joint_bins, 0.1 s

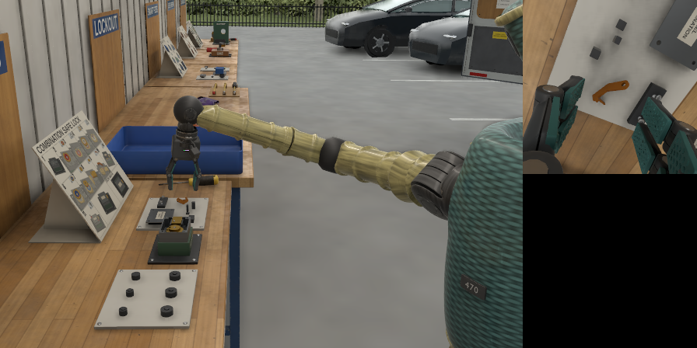R joints -41 79 -118 91 75 105 -88, 496 -902 78, 8 -9 -99, 97 -23 10, 64. Torso joints 545. Base. Camera 961 609 660, -41 -85 -33, -90 43 2

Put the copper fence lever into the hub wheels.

128 121 131 137 119 120 111 146 128 128 128 128
